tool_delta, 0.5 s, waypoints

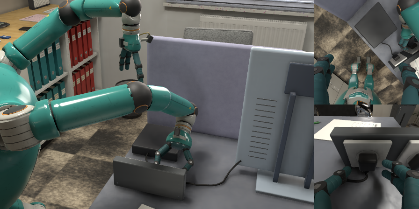R 51 717 913, -28 56 -78, -95 -6 30, 61, tips 0 -40 145, 12 39 147, -12 39 146. L -85 456 1139, 0 100 0, 46 0 -89, 126, tips 0 75 145, 12 -74 147, -12 -74 147. Camera 768, 0 45 89, 100 -1 0

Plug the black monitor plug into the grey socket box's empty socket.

R539503438502478500501t500500500i500500500m500500500 L500500500
